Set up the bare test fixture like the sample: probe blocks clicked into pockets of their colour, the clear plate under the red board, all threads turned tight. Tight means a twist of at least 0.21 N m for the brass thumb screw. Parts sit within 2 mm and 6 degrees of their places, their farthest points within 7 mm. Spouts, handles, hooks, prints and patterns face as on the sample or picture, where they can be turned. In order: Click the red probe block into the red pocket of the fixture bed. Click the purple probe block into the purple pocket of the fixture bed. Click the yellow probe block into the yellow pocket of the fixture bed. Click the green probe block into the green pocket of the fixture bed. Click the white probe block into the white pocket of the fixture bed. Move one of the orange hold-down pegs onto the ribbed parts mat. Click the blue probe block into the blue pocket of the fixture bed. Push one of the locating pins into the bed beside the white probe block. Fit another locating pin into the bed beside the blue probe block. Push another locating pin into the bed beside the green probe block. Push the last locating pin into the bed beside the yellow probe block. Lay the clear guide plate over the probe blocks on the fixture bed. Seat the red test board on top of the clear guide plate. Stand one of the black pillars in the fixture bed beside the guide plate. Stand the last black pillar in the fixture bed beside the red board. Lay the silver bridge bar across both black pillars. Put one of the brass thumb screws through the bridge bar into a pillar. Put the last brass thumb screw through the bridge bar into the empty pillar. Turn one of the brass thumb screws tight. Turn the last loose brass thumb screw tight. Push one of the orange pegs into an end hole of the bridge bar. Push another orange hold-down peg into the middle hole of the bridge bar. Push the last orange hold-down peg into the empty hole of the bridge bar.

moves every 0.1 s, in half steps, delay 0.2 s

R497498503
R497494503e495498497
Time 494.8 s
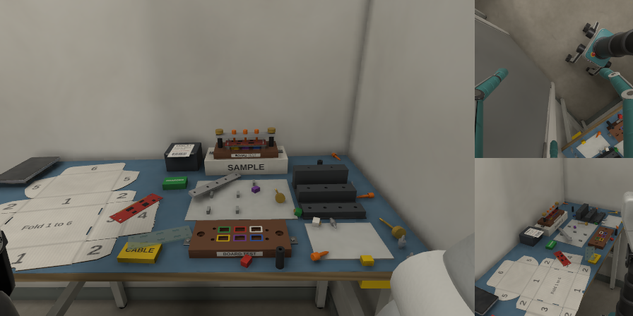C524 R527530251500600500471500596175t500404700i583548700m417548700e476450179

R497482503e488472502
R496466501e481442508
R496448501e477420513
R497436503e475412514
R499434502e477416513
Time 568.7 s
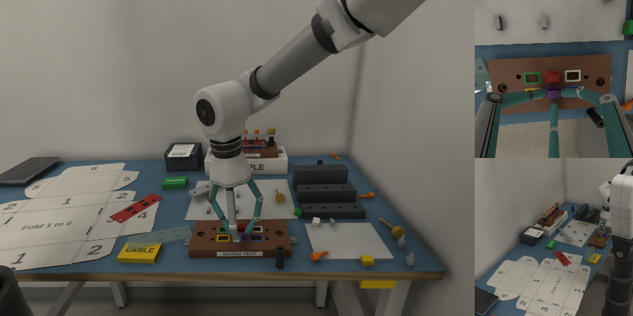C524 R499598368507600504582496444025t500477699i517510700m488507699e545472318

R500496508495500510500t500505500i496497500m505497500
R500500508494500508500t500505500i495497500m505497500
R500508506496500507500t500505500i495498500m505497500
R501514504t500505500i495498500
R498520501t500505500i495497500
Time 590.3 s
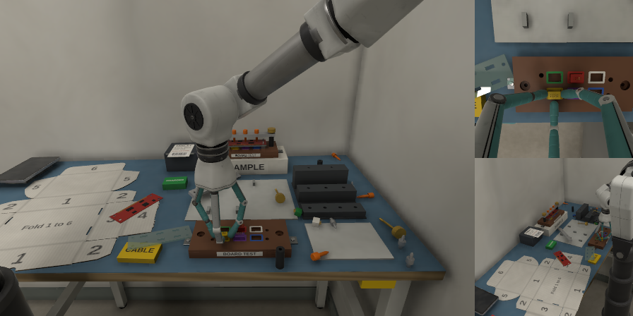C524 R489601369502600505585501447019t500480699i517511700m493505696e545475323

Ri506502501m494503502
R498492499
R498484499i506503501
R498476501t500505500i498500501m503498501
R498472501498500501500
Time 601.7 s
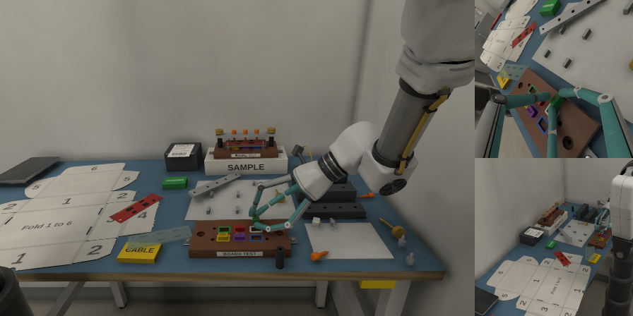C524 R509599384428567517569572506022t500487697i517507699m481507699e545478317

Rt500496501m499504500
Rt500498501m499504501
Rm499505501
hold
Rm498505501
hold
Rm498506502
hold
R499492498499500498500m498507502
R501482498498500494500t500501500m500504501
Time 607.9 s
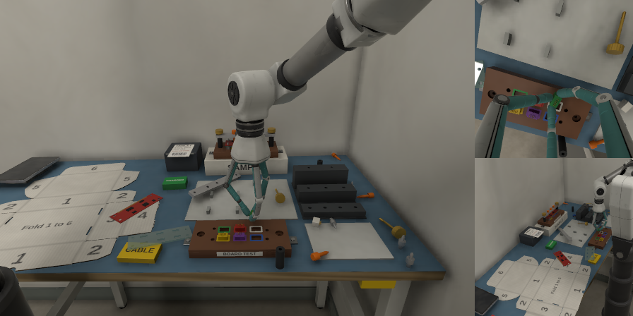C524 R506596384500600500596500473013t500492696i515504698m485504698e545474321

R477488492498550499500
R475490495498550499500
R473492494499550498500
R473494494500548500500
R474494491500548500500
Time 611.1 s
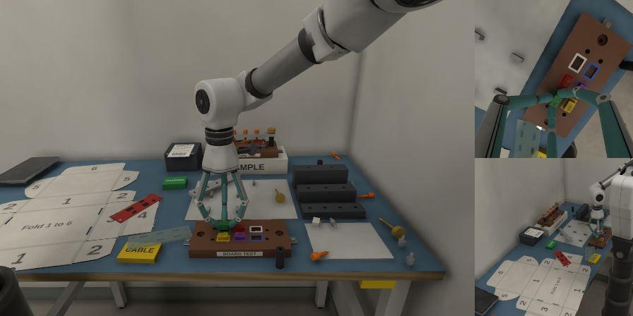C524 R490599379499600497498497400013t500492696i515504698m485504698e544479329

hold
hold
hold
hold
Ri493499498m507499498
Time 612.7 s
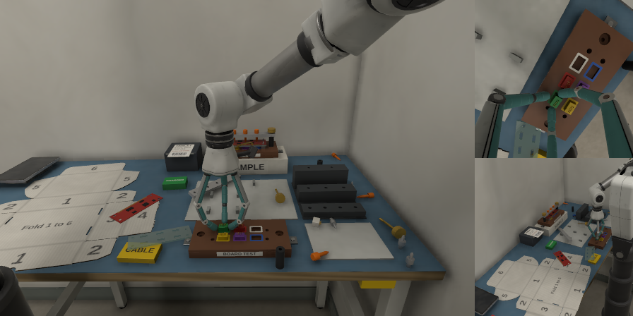C524 R490601380499600497498497400023t500486696i516506697m480507699e544480329

R499476496t500498503i500503502m505501501
R499472496i497502502
R496476495502500499500t500499502m505501500
R496484495t500503501i495498500m505498500
R496492493504500499500t500504500i495497500m505498500
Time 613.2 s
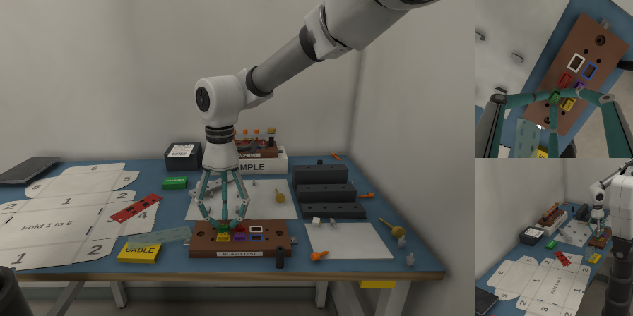C524 R490597379499600497498497400023t500484699i517510700m485508700e544478328

Rt500505500i495497500m504498500
R496504493503500497500t500505500i495497500m504497500
R496510495t500505500i495497500m504497500
R496518495t500505500i495497500m504497500
R497522497t500505500i495497500m505498500
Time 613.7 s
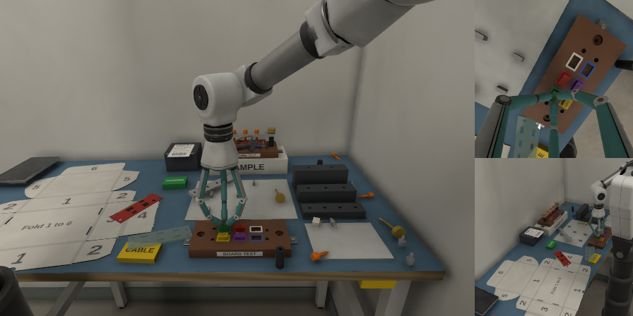C524 R490597378500600499498499400008t500490700i510506700m491505700e544477326

R499524498t500505500i499500499m504498500
R499528498t500500499
Rt500501499i499498499m500499500
R501526498t500504498i493494498m504495498
R501522498t500508498i490493497m507494497
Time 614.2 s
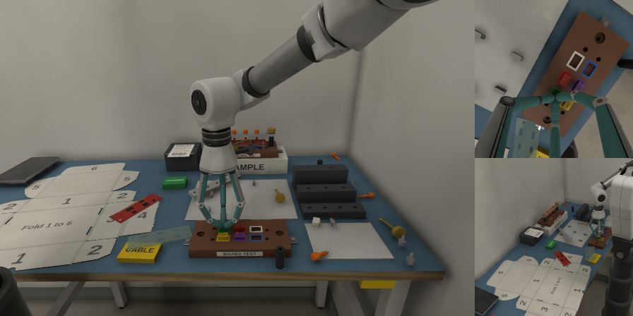C524 R489598378500600500497500400002t500494699i508506699m495505699e544478327

R501518498
R501506498t500506499i492494498m506494498
R501488498t500501500i497497500m501497500
R499476498t500492501i504501501m494501501
R499466498t500485501i512505501m488506501
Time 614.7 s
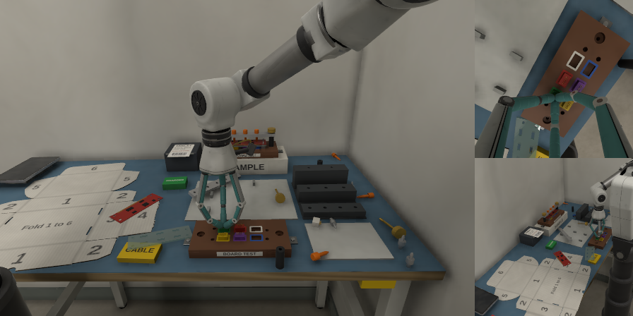C524 R489598378500600500498500400001t500495699i506505698m495505698e544479327

R498468499t500485501i512506501m487507501
Rt500492500m492504500
Rm498501500
hold
hold
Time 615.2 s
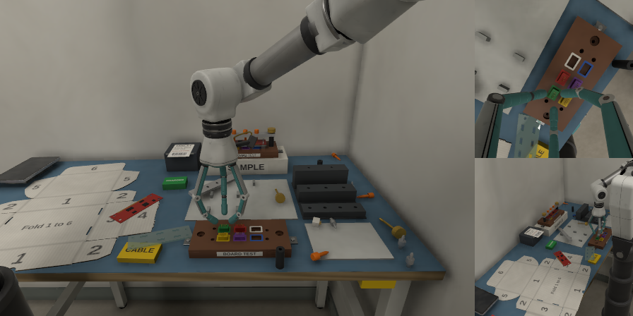C524 R490594378500600500498500400029t500479699i518510700m482510699e545477325

R513496500t500498500i501501500m498501500
R530496503
R562494506500502500500t500499500
R586494508500504500500
R610492511502506499500
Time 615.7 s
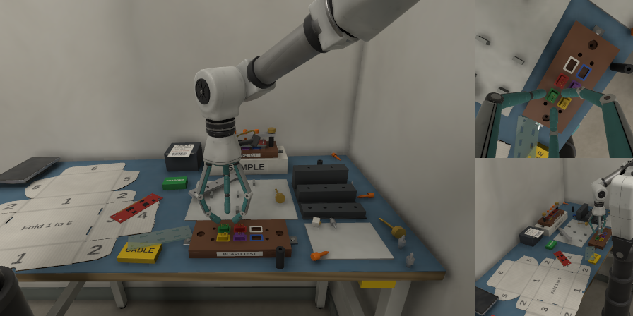C524 R493593379500600500498500400032t500477699i519511700m481511699e545476324

R623492513502506499500
R631490513502506499500
R634492514
R634494514502504499500
R632498515502506499500
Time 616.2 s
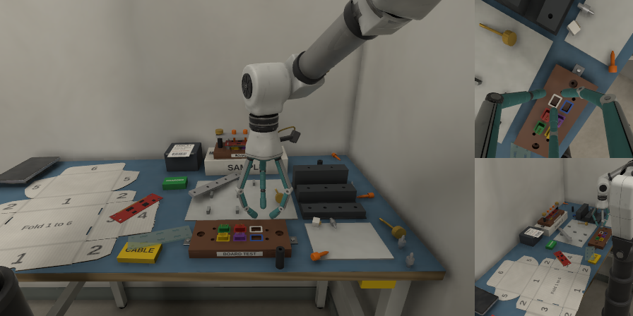C524 R516592381500600500494500400032t500477699i519511700m480511699e545471314

R625502513
R616506511501506498500
R593508510
R567506507501504498500
R537504504
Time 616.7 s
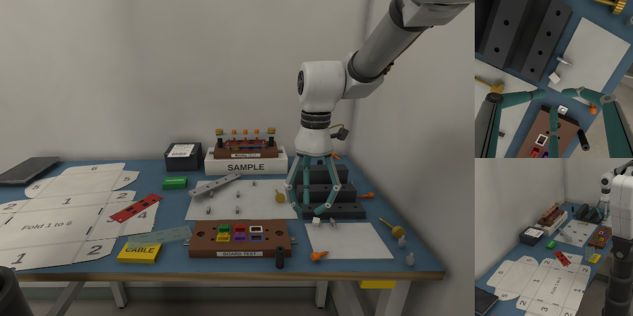C524 R542593384500600500490500400032t500477699i519511700m480511699e545469310

R517500501
hold
hold
hold
hold
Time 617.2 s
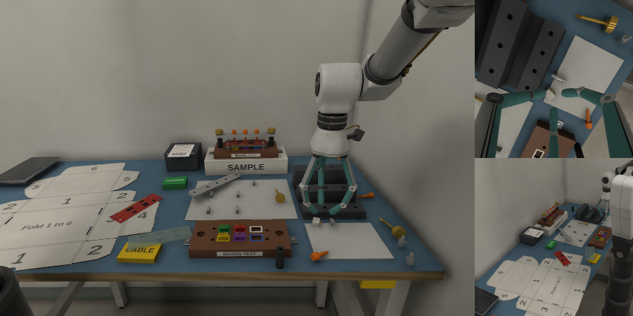C524 R550594385501600501489501401032t500477699i519511700m480511699e545470311

R495508497
R495520497
R495534497500498500500
R496542499
R498542499
R497538497500498500500
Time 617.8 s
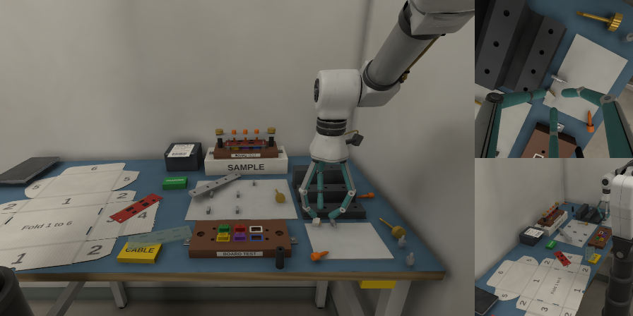C524 R549598385501600501490501401032t500477699i519511700m480511699e545471312

R497528497
R498518499
R498508499
hold
hold
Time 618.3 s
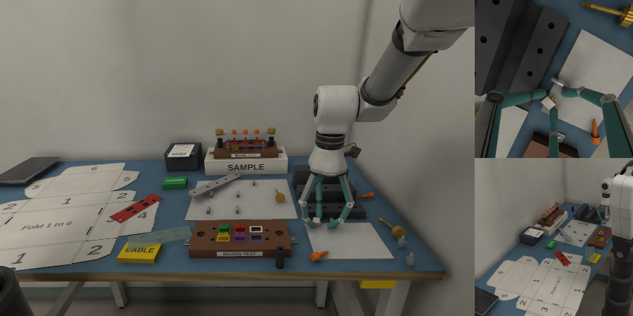C524 R549605385500600500491501400032t500478699i519511700m480511699e545474316

hold
Rt500502500i497498500m502499500
Rt500505500i495497500m504498500
hold
Rt500505500i495497500m504498500
Rt500502499i497498499m503498499
Rt500505498i493496497m508495497
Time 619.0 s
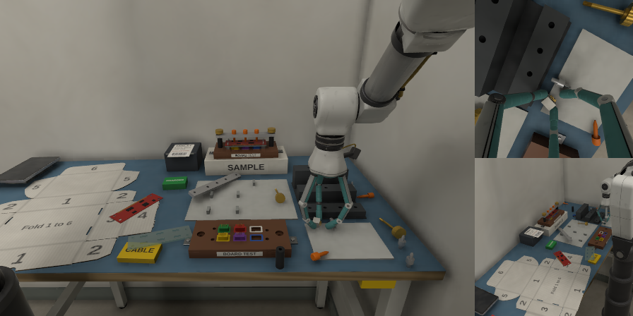C524 R549605385500600501491501400025t500481699i515509700m483510700e545474316

Rt500509497i489494495m513491495
Rt500510497i490494496
Rt500511497m512489495
R493488496499500498500t500508498i496498499m510490496
R488478495498500494500t500506498i498499500m508491497
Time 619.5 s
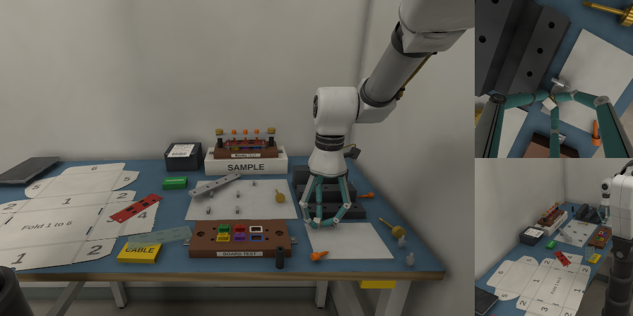C524 R549605385500600501491501400016t500483699i507504697m486510699e545474316

R476464490493500485500
R464454486489500476500m507491497
R448450480484500467500i497499499
R438450475482500460500t500508498i496498498m509490496
R429456473480500454500t500509498i494497498m510489496
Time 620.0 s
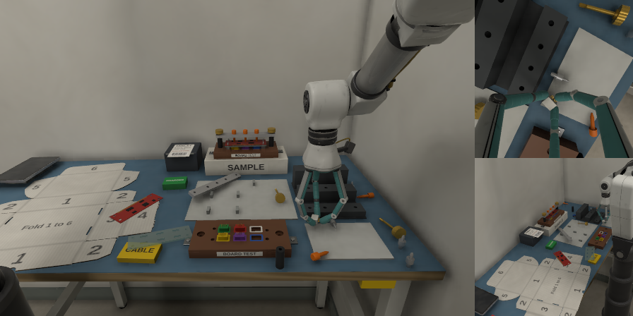C524 R547601384507600498491498400016t500483699i507504698m485510699e545473315

R424462469479500452500t500510497i493496497m512488495
R419472468479500452500
R419478466479502452500i495497498
R416486465479502452500
R416492465479500452500
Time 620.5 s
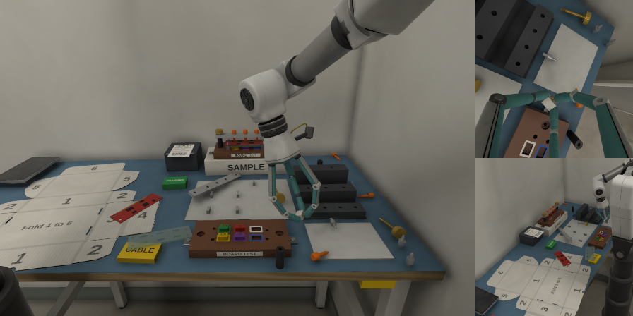C524 R535593377536592485489488401015t500483699i506504697m484509699e545476323

R418498464479500452500e449580622
R420504463479500450500e435586624
R423510467479500452500e422582628
R428516469479500452500e409570634
R442522474481500458500t500509497i497498498m511488495e406552626
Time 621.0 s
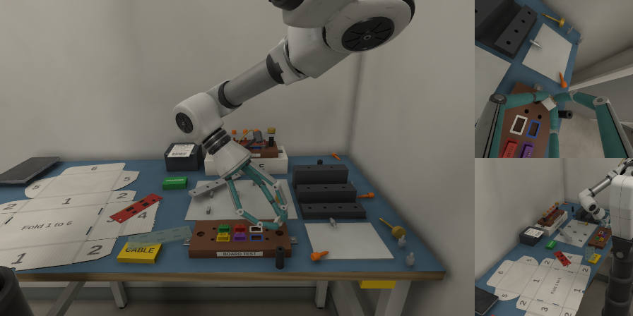C524 R520591369563572472482479404015t500483699i506504697m484509699e537491347

R454526480485500465500t500508498i498499499m509489496e409538609
R471526486491500476500t500506498i499500500m508490496e431524577
R483522491493500485500t500507498i500500501e454516547
R491514492e477508521
Re492502509
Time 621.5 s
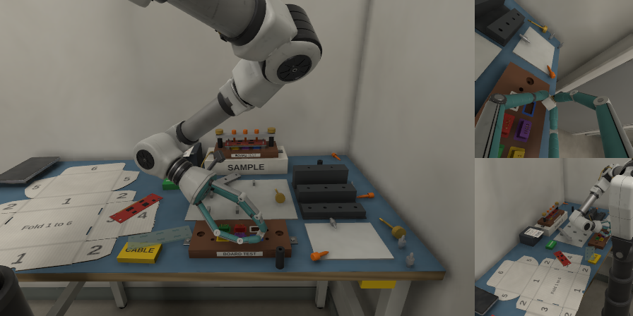C524 R510594364580548465476473407016t500483699i506504697m484509699e518503371

Rt500508498i499499499m509490496
hold
R498498499
hold
R499500498t500509498i498498499m510489496
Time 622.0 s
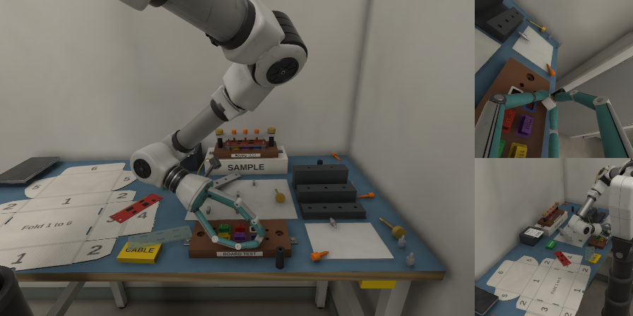C524 R509596363582545464475472407016t500483699i507504697m484509699e515504375

R500502500496500501500m511489496e496494507
R500504500492498500500t500509497e489494514
R498508501488498502500t500510497i497498499m511489495
R496510499490498501500m512488495e484498517
R494510500
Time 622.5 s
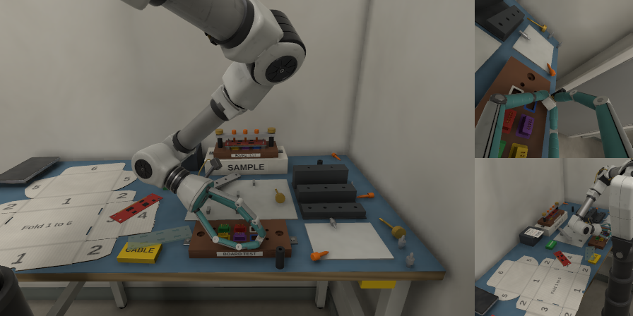C524 R510596364582545463476469408016t500483699i507504697m484509699e514504376

R494506500496498499500t499509497m511489495
hold
R496500499
hold
R498498499
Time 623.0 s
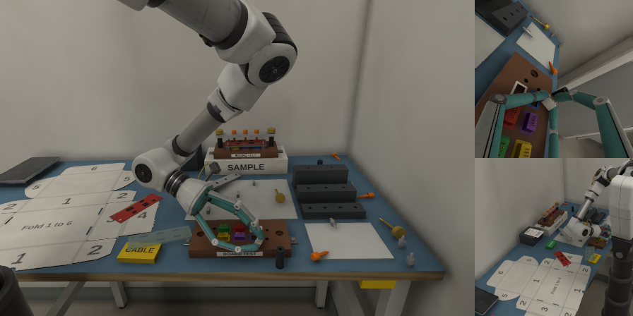C524 R509598364582543462477465409015t500483699i506504697m484509699e511504378

hold
Ri498499499m512488495
hold
Rt499506498i499499499m509491496
Rt500502500i500499500m503497499
Rt500499500i501500500m499500500
Rt500499500i501501500m499501500
Rt500498500i502501500m498501500
Rt500498500i502502500m498501500
